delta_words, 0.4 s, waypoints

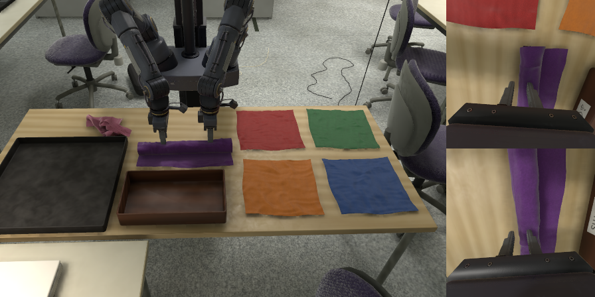R -218 869 1019, 0 100 0, 4 0 -100, 26. L -39 869 1031, 0 100 0, 4 0 -100, 26. Base. Camera 927, 1 67 74, 100 -1 0

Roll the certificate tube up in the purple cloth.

R right 1 down 3 near 24 tipaway 0 open 1 L right 1 down 2 near 25 tipaway 0 B500500500
